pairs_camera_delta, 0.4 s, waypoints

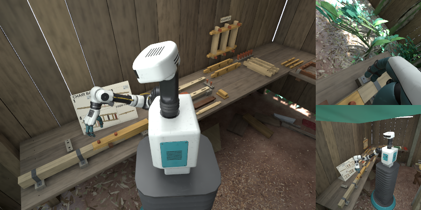R -357 149 1079, 6 76 65, -45 60 -66, 60, tips 15 9 124, 24 85 126, 6 85 125, -10 40 66, -22 39 60. Base. Camera 1019, -6 -76 -65

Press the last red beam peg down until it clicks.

position x=+1 y=-1 z=-4 rotation rx=-0.3 ry=+0.1 rz=-0.1 grip=-1 thumb thumb_x=+0 thumb_y=+0 thumb_z=+0 index index_x=+0 index_y=+0 index_z=+0 middle middle_x=+0 middle_y=+0 middle_z=+0 ring ring_x=+0 ring_y=+0 ring_z=+0 little little_x=+0 little_y=+0 little_z=+0 | base forward=+0 left=+0 turn_left=+0.0
